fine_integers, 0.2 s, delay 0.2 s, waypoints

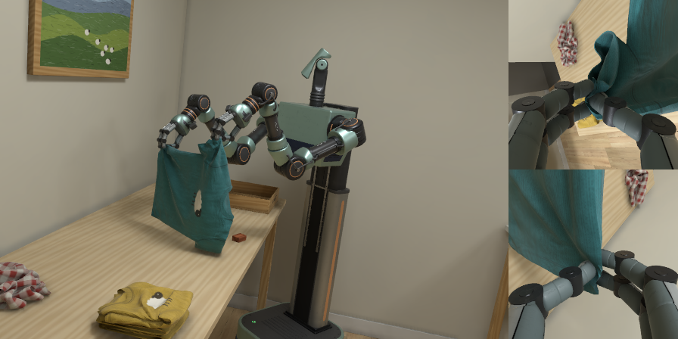R 733 -122 338, 68 13 -73, 72 9 69, 0, tips 0 -6 142, 12 9 145, -12 8 145. L 699 163 424, 71 -9 -70, -70 -7 -71, 0, tips 0 5 143, 12 -7 145, -12 -7 145. Base. Camera 1650 1450 646, -65 -74 -19, -76 64 12
73301,-12216,33807,16762,19316,8037,0,0,-564,14194,1152,904,14517,-1151,812,14470,69878,16326,42385,-18238,17608,-8596,0,0,513,14255,1152,-722,14543,-1151,-678,14466,0,0,0

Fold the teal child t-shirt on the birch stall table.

75100,-11374,32181,16711,19398,8021,0,0,1099,13208,1152,-687,13759,-1151,-619,13770,71627,17160,40791,-17947,17368,-8598,0,0,52,14054,1152,-108,14279,-1152,-287,14289,26,19,1
